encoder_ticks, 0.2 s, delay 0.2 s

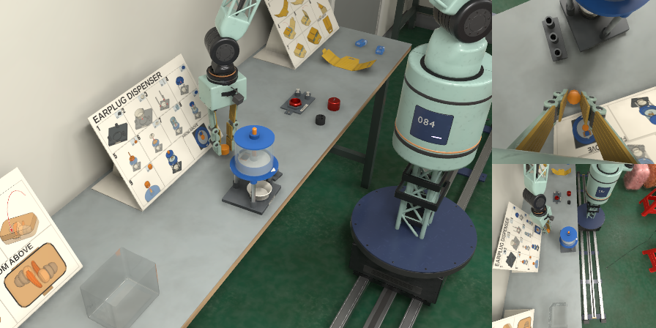R joints 44 48 107 0 25 -106, 575 -519 44, 0 0 -100, 89 -46 0, 32. Torso joints 144. Base. Camera 1810 303 1141, -67 -40 -62, -52 86 0
2545,2597,3266,2052,2328,838,32,144,0,0,2048

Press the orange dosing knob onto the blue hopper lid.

2520,2517,3266,2043,2410,876,22,144,0,0,2048
